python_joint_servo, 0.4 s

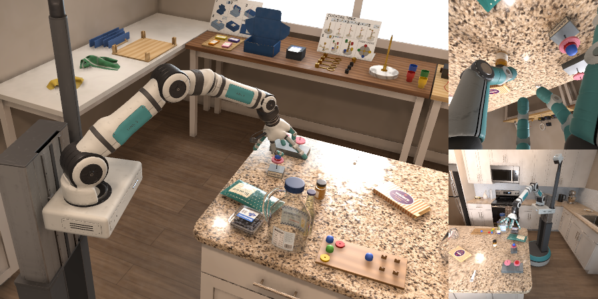R joints -43 49 68 -5 36 -19, 640 532 227, 37 28 -89, 33 85 40, 41, tips 0 -28 146, 113 -37 129, 17 23 146, -17 23 146, -112 -37 129. Torso joints 845. Base. Camera 646 -1105 1204, -13 84 -52, 98 17 4
arm.servo_j([-0.755, 0.852, 1.191, -0.088, 0.621, -0.336])
arm.gripper.move(0.041)
arm.move_thumb(0.000, -0.028, 0.146)
arm.move_index(0.113, -0.037, 0.129)
arm.move_middle(0.017, 0.023, 0.146)
arm.move_ring(-0.017, 0.023, 0.146)
arm.move_little(-0.112, -0.037, 0.129)
torso.move(0.845)
base.move(0.000, 0.000, 0.000)

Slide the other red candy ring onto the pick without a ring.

arm.servo_j([-0.756, 0.855, 1.187, -0.089, 0.623, -0.336])
arm.move_thumb(0.000, -0.029, 0.146)
arm.move_middle(0.016, 0.023, 0.146)
arm.move_little(-0.112, -0.036, 0.130)
base.move(0.072, -0.036, 0.004)
